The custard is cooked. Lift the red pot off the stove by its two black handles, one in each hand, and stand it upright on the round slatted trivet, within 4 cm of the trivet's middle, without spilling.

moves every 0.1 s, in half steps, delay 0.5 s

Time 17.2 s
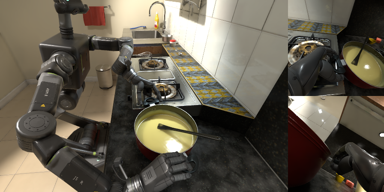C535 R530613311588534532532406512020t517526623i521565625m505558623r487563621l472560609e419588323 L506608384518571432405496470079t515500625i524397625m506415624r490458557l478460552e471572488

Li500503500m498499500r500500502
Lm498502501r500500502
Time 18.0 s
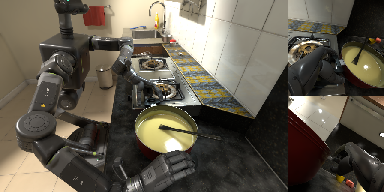C535 R530614311588535532533406512038t515521625i521574626m504573625r487574621l473576609e419588323 L507608384518572433405496470093t515505624i524400625m508393625r490459564l478461559e471572489

R462484490 L488456517m499504500
R447486488 L483444524
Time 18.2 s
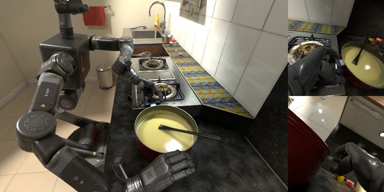C535 R530614311588535532533406512038t515521625i521574626m504573625r487574621l473576609e419588323 L507608384518572433405496470092t515505624i524401625m507395625r490459565l478461559e471572489

R439486483 L477440531i501499500m501500500
R438484481 L474440534
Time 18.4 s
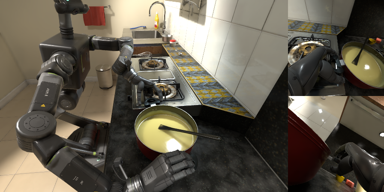C535 R529614310588535532533406512038t515521625i521574626m504573625r487574621l473576609e419588323 L507608385518572433405496470089t515505624i524401625m506400625r490460566l478461559e471572489

R440478482 L471444536m501498500e500454529
R446476484 L469450537e496438529
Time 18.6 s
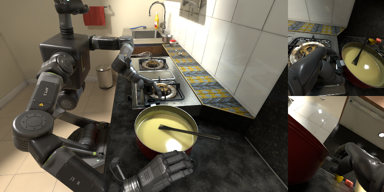C535 R526612309588534531532406512038t515521625i521574626m504573625r487574621l473576609e417585322 L506604386518572433405496470087t515505624i523402626m505403626r490460566l478461559e472569490

R456476488 L473460531e494448520
R470480492 L480474523
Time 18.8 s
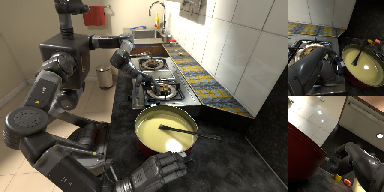C535 R520611307589534531532406512038t515521625i521574626m504573625r487574621l473576609e414579320 L504598389518572432405495470087t515505624i523402626m505403625r490460566l478461559e472566493

R483488497 L488486512
hold
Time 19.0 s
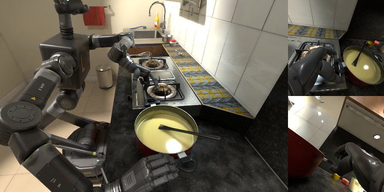C535 R514610305589534531532406511038t515521625i521574626m504573625r487574621l473576609e412574320 L501592392518572432405495470088t515505624i524401626m506403625r490460566l478461559e472562496

hold
hold
